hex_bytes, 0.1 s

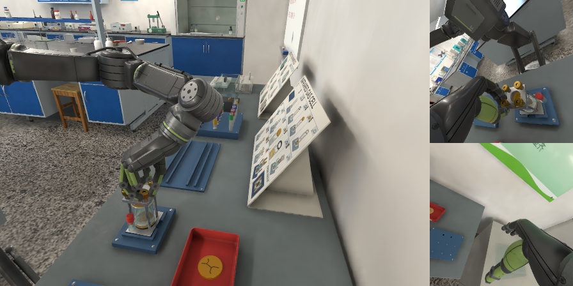R -297 44 41, 0 100 0, 90 0 -44, 96, tips 15 -12 123, 21 106 124, 4 106 125, -13 107 122, -28 104 102. L -140 335 400, -6 99 -14, 97 9 24, 10, tips 17 -34 124, 23 -61 125, 6 -57 125, -10 -43 56, -22 -42 51. Base. Camera 467, 1 48 88, 100 -1 0

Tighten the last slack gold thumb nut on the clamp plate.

7F97FF8018008008000008008008008008008008008008008008008008008008007F67F780183B82B9CEFFF800800800800800800800800800800800800800800800800800800
